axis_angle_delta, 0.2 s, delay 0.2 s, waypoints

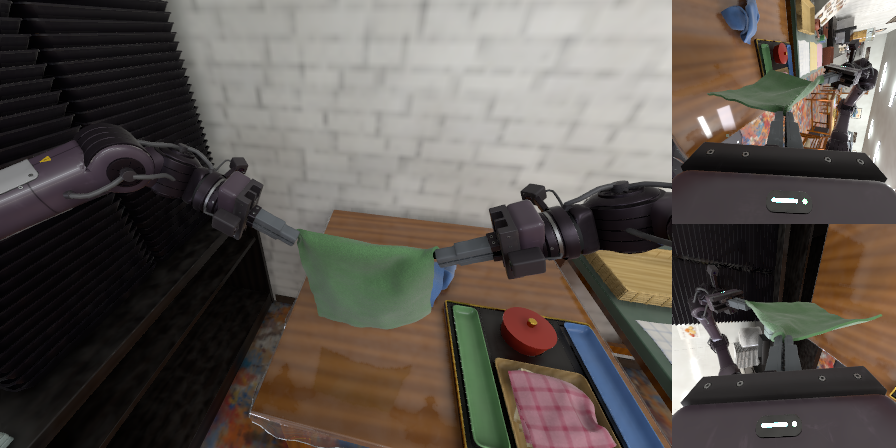R 466 -82 1004, -1 88 -47, 21 -46 -86, 2. L 463 167 1006, 0 -88 -47, -22 -46 86, 2. Base. Head 12 36. Camera 140 19 1285, 79 17 -59, 21 -98 0

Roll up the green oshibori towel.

right position: 0.0 0.0 -0.2; rotation: 0.01 0.87 -0.49 17.2; gripper: 0.3
left position: 0.0 0.0 -0.2; rotation: 0.00 0.89 0.46 17.4; gripper: 0.3
base: 0.0 0.1 0.0
